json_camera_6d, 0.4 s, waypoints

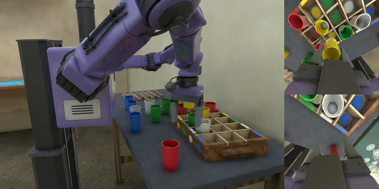R 150 89 688, 2 97 24, 81 12 -57, 75. L 205 -12 879, 2 97 24, -57 21 -79, 55. Base. Camera 384, -3 -97 -24
{"right": {"position": [0.150, 0.089, 0.688], "rotation": [0.585, -0.207, 0.784, 0.811, 0.121, -0.573], "gripper": 0.075}, "left": {"position": [0.205, -0.012, 0.879], "rotation": [0.819, 0.120, -0.561, -0.573, 0.212, -0.791], "gripper": 0.055}, "base": [0.000, 0.000, 0.000]}

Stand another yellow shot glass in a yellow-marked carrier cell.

{"right": {"position": [0.150, 0.089, 0.688], "rotation": [0.592, -0.207, 0.779, 0.805, 0.118, -0.581], "gripper": 0.075}, "left": {"position": [0.206, 0.043, 0.892], "rotation": [0.815, 0.125, -0.566, -0.580, 0.213, -0.786], "gripper": 0.051}, "base": [0.000, 0.000, 0.000]}
